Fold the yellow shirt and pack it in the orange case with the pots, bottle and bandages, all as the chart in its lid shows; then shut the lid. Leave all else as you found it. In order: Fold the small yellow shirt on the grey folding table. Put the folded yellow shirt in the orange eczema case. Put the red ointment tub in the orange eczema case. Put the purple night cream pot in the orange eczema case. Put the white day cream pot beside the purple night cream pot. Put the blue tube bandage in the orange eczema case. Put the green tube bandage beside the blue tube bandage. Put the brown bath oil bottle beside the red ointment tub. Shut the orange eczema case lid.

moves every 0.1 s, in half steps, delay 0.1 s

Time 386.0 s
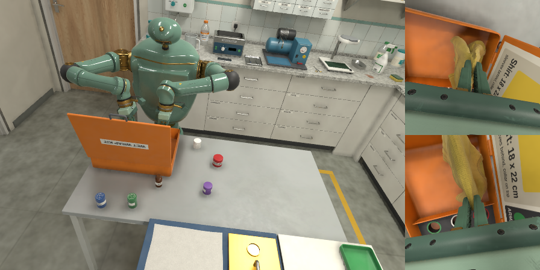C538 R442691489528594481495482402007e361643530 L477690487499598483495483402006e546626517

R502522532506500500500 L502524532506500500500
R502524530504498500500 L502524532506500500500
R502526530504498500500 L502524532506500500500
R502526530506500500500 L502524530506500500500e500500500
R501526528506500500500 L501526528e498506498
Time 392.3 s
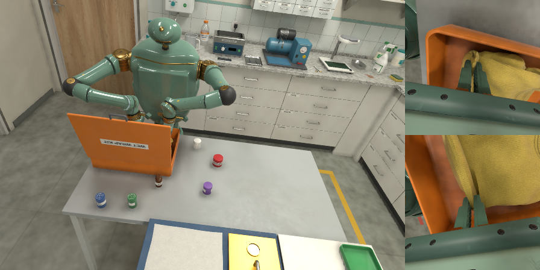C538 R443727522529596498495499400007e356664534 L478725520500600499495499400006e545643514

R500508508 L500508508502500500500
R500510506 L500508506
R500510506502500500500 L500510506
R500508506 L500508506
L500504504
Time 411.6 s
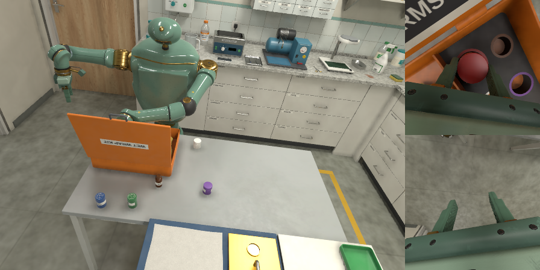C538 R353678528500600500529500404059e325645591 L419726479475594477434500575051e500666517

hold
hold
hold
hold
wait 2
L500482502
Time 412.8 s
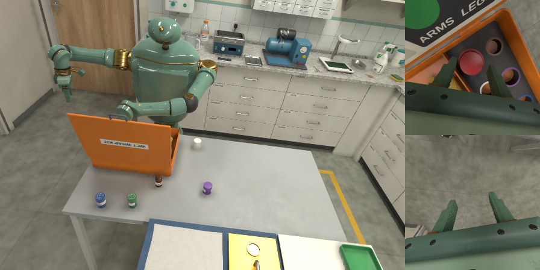C538 R353678528500600500529500404059e325645591 L419713480474594477433500574057e501660515

L562448531498490502500
L580456536498488502500
L588470530500486502500e590466489
L585482518500484502500
L583494508502484500500
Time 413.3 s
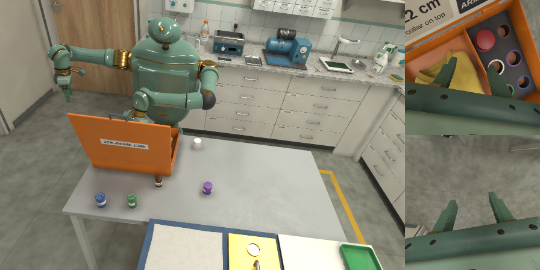C538 R353678528500600500529500404059e325646591 L438701487474592472425500566057e522651511

L582500500502484500500
L586500496502484500500
L590500493502484498500
L592502493502482498500
L594502491500482498500
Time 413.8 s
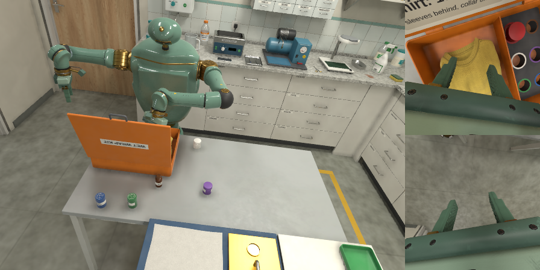C538 R353678528500600500529500404059e325646591 L459700487478592469417499556057e542648513

L596502489500482498500
L596502489502482500500
L595500487502482500500
L593500487500482498500
L589500487500482498500
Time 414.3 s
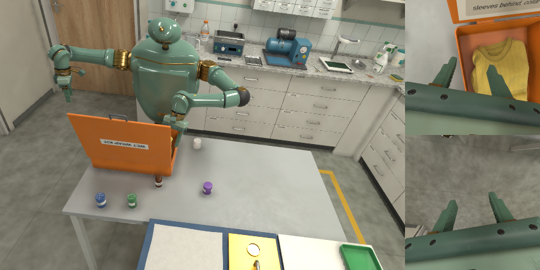C538 R353678528500600500529500404059e325646591 L487700484484592466408499539057e563648521

L585500486500482498503
L581500486500484498500
L577500484500484498500
L569504478500486500500
L565508469500486500500
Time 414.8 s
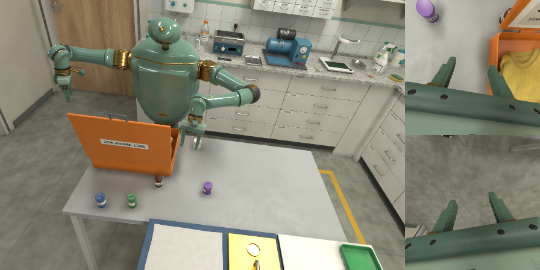C538 R353678528500600500529500404059e325646591 L509701480490593463403499525060e578648532

L562512455500486498500
L555516441500488498500
L551522431500488500500
L548526425500488500500
L544526418498488500500e477510479
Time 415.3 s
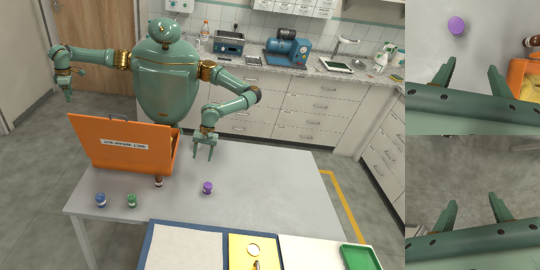C538 R353678528500600500529500404059e325646591 L525705465495593463401499513060e580651535

L540526418498488500500e469508472
L529520432498492498500
L518516455498494498500
L509506478
hold
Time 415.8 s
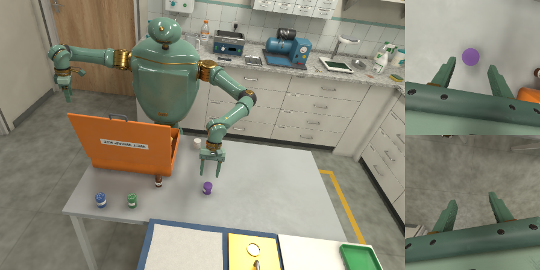C538 R353678528500600500529500404059e325645591 L533711448498593463400500505060e574654529

hold
hold
L498506498
L500514494
L500524492
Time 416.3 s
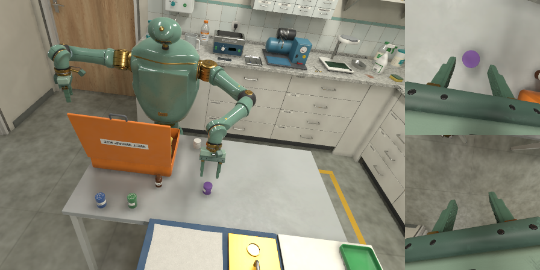C538 R353678528500600500529500404059e325645591 L533712447498593462400500505060e573654528

L500532492
L500538492
L500538494
L500538496
L500536496
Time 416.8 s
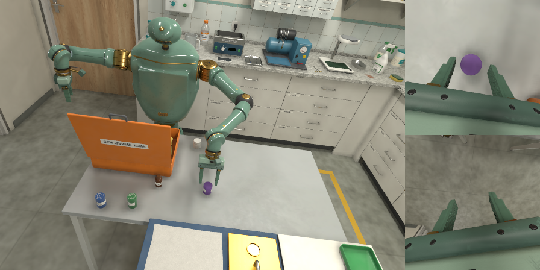C538 R353678528500600500529500404059e325645591 L533722445498593463400500505060e570659527

L500528498
L500518500
L500508502500502502500
hold
hold
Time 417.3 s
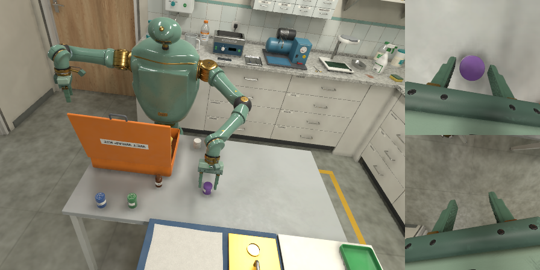C538 R353678528500600500529500404059e325645591 L533727444497593463400499506060e569662527

hold
L500498500500500500487
hold
hold
hold
L500500502500500500491
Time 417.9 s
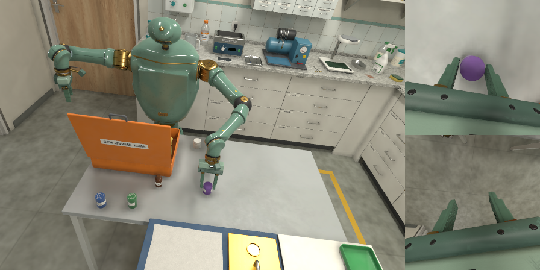C538 R353678528500600500529500404059e325645591 L533727444497593463400499506047e569662527

hold
hold
L500500500
L500500500500500500490
L500500500500500500490
L500500500500500500490
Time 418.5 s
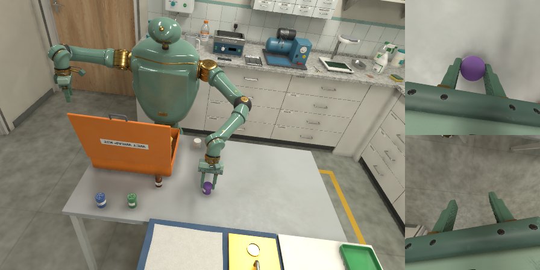C538 R353678528500600500529500404059e325645591 L533727444497593463400499506041e569662527

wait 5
L500482502
L500462504500500498500
L499444510
L497436520
L490436539500504500500
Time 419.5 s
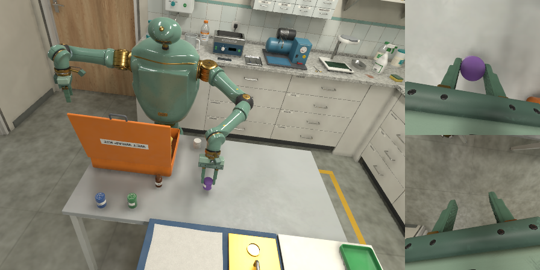C538 R353678528500600500529500404059e325645591 L533718446498593462400500505041e571659527

L483444559500508500500e537466528
L472450580500512500500
L463454592502516500500
L455462594502518500500
L449468593502520502500
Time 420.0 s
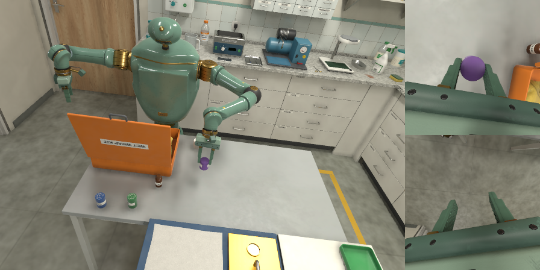C538 R353678528500600500529500404059e325645591 L527706462495592462401501514041e580651534

L444474583502520502500
L441480567502520500500
L436488547502520500500
L430494534502520500500
L423496528500520500500
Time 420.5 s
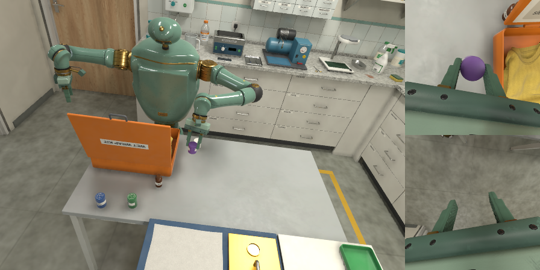C538 R353678528500600500529500404059e325645591 L510700482488593464406500534041e581648536

L419494526500520502500e458490462
L415494526500520502500
L411496527500522500500
L407496525500524500500
L405496525500524502500
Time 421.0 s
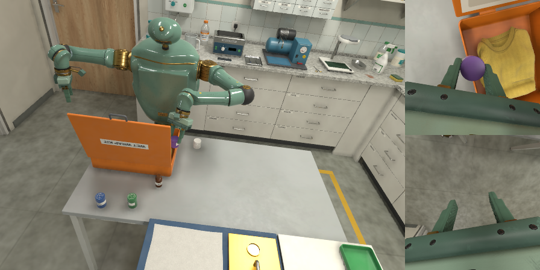C538 R353678528500600500529500404059e325645591 L486699489481593467414501551041e569647525

L405498527500524502500
L407498527500524502500
L407496525500524502500
L407496525500524502500
L409498525498524500500
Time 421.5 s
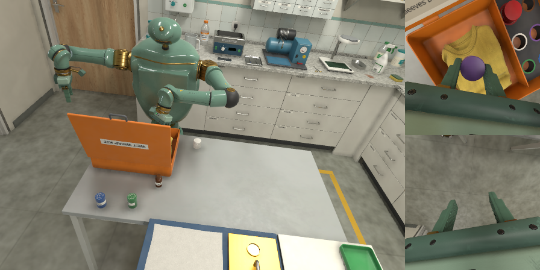C538 R353678528500600500529500404059e325645591 L461698495474593473428500569041e549647515

L413500524498524500500
L413506526500524502500
L415510526500524502500
L415514524500526502500
L415516524500526502500
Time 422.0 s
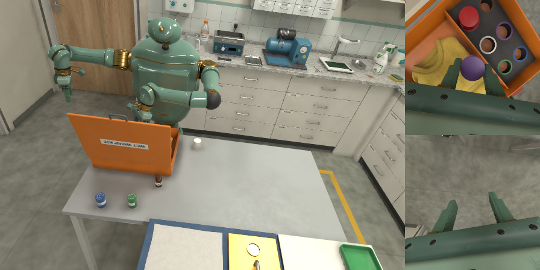C538 R353678528500600500529500404059e325645591 L436700502469593480446500584041e528649511

L415520524498526502500
L419520524498526502500
L437516519500520502500
L459510512500514502500
L480504505
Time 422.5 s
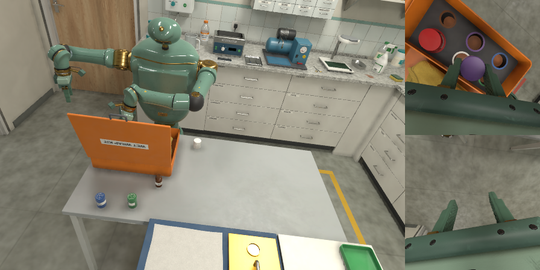C538 R353678528500600500529500404059e325645591 L416705507465593487466500594041e508656513

hold
hold
hold
hold
L494500496
L484500493
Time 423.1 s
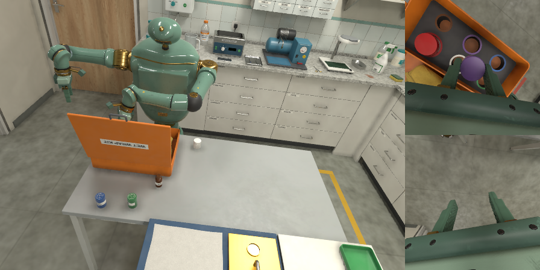C538 R353678528500600500529500404059e325645591 L414706507465593488467500594041e506657513

L474504491
L467508488
L467510488
L471512489
L480518493
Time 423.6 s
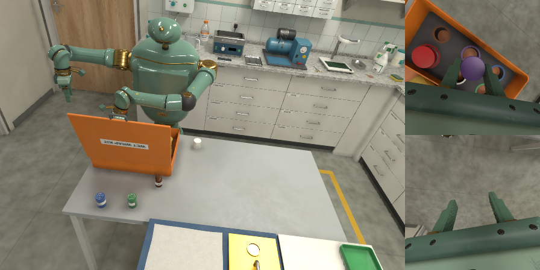C538 R353678528500600500529500404059e325645591 L407708504465593488467500594041e499658516

L486522497
L488528499
L490532497
L494528498
L498518500
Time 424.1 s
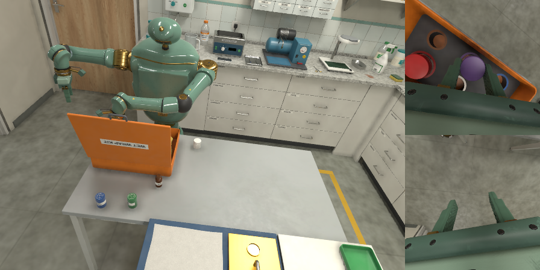C538 R353678528500600500529500404059e325645591 L403716503465593488467500594041e494663518

L500508502
hold
hold
L502498500
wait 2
L502502500
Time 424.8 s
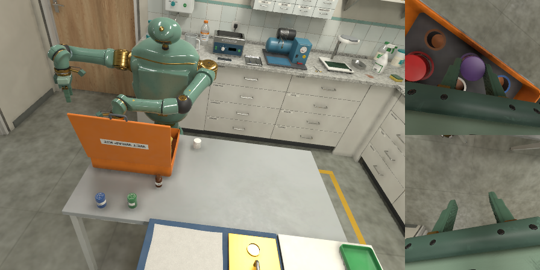C538 R353678528500600500529500404059e325645591 L403718503465593488467500594041e494665519

L502506500
L502508500
L502510500
L502510500
L500510500
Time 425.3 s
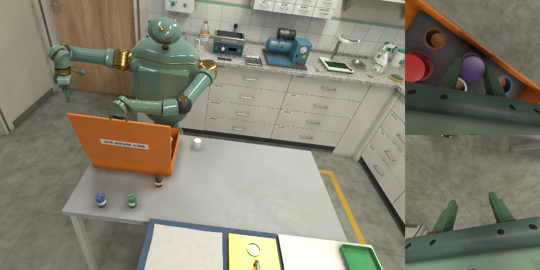C538 R353678528500600500529500404059e325645591 L403720503465593488467500594041e494666519

L500510502
L500510502
L502510500
L502508502
L502508502
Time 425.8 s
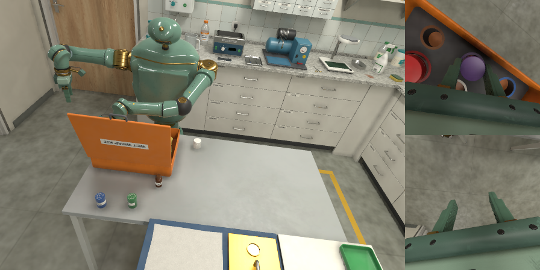C538 R353678528500600500529500404059e325645591 L403723503464593488467500594041e494668519

L500510500
L500510500
L502510502
L502510502
L502510500
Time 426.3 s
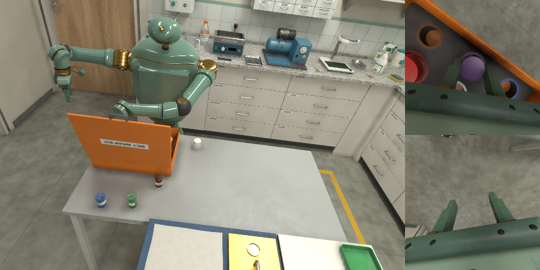C538 R353678528500600500529500404059e325645591 L403726503464593488467500595041e494669520

L502508500
hold
L500500500500500500500
hold
hold
hold
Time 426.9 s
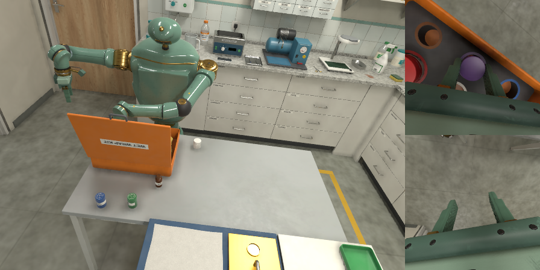C538 R353678528500600500529500404059e325645591 L403727503464593488467500594041e494670520

hold
hold
L502500500500500500510
L502500500500500500507
hold
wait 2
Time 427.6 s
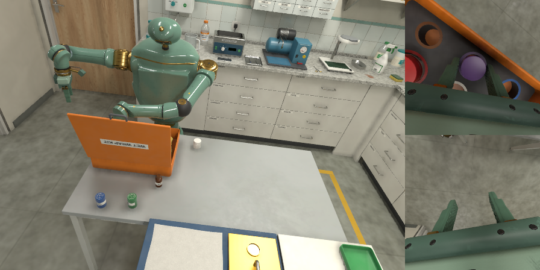C538 R353678528500600500529500404059e325645591 L403727503464593488467500594048e494670520

hold
L500482500
L500462500
L500440502
L502428502
L514430503500500498500
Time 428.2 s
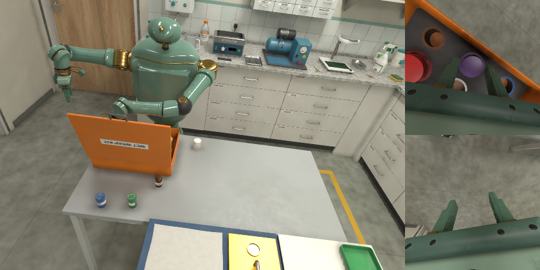C538 R353678528500600500529500404059e325645591 L403719503464593488467500594048e494666519

L530442506502500496503
L558452507502498494500
L581456510504496492504
L593466513503496490500
L597478513503498490500
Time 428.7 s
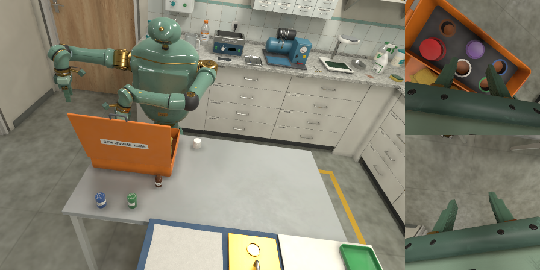C538 R353678528500600500529500404059e325645591 L412705504467594488466500594053e504656514

L593490511504498492500
L587498512504498492500
L585500512
L585500510504500494500
L587502510504500494500
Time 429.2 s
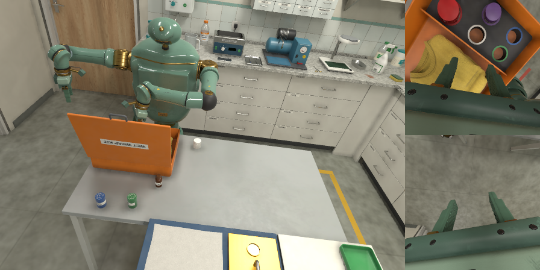C538 R353678528500600500529500404059e325645591 L439700508474596489464501593053e525651511

L587502512504498494503
L589500512504498494500
L589500512502500494500
L587502512502500494500
L587502514
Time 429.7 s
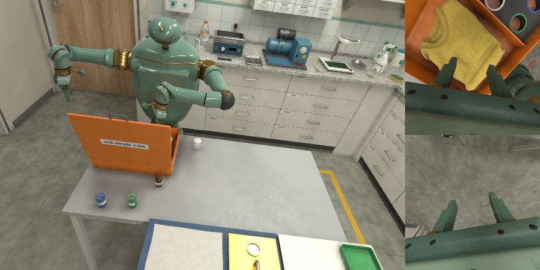C538 R353678528500600500529500404059e325645591 L460700510478597491463501593056e546650514

L587502514
L585502514502500498500
L583502516
L581504518502500498503
L581510518
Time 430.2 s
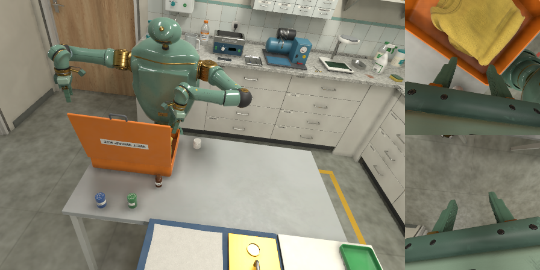C538 R353678528500600500529500404059e325645591 L483701514480598491463501593056e568650524

L579516520e567502563
L579522522
L579526524
L577530524
L573532524500500498503
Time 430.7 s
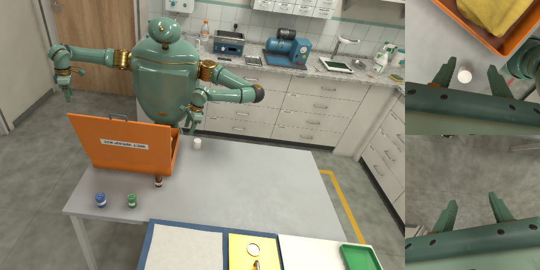C538 R353678528500600500529500404059e325645591 L507705520480598492463500593059e587652543

L557526519
L539516514
L518508507
hold
hold
